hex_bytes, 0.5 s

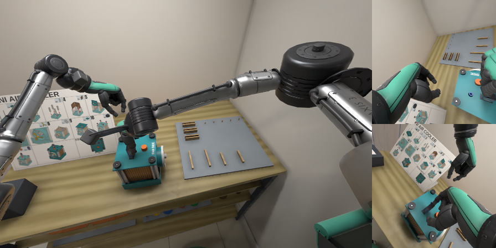R -183 385 304, -11 99 -4, -59 -4 81, 21, tips 15 22 124, 15 72 125, 6 43 74, -10 41 66, -22 39 60. L -253 345 442, 14 98 -10, -59 0 -81, 6, tips 15 -32 124, 16 -63 125, 7 -43 74, -9 -40 66, -22 -39 59. Base. Head -14 41. Camera 608, 0 68 73, 100 -1 0

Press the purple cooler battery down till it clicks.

7F57DB88A8586F9741C78800800800800800800800800800800800800800800800800800800800800800EDC800800800800800800800800800800800800800800800800800800800800
